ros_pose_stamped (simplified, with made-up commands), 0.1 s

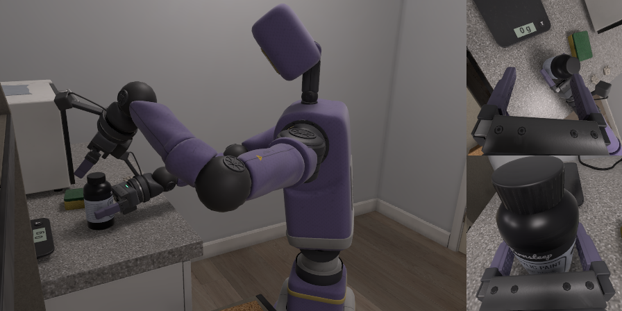R 502 217 917, 60 78 -17, 80 -61 0, 68. L 441 296 1066, 70 -9 -71, 19 -93 31, 68. Camera -38 902 1315, 28 -91 -32, -96 -30 1
right_pose: {position: {x: 0.5024, y: 0.2170, z: 0.9170}, orientation: {x: -0.684, y: -0.340, z: -0.579, w: 0.286}}
right_gripper: {position: 0.0680}
left_pose: {position: {x: 0.4405, y: 0.2961, z: 1.0664}, orientation: {x: 0.912, y: 0.147, z: 0.367, w: 0.109}}
left_gripper: {position: 0.0680}

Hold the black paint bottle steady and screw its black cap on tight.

right_pose: {position: {x: 0.4914, y: 0.2030, z: 0.9196}, orientation: {x: -0.691, y: -0.343, z: -0.571, w: 0.282}}
left_pose: {position: {x: 0.4405, y: 0.2960, z: 1.0665}, orientation: {x: 0.912, y: 0.147, z: 0.367, w: 0.109}}
